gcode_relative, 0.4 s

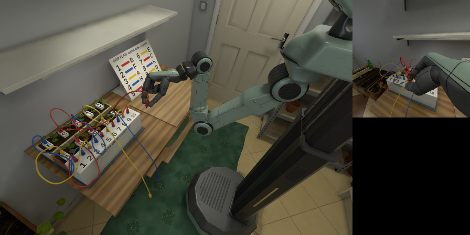R 530 244 1156, 7 67 -74, 98 10 19, 1, tips 20 42 149, 21 70 150, 8 54 76, -14 51 67. Base. Camera 221 674 1613, 27 -64 -72, -88 -46 9

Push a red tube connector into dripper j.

G91 G1 X0.0 Y0.0 Z0.0 A0.0 B0.0 C0.0 S0.0
M100 (base) 94.8 0.0 0.0
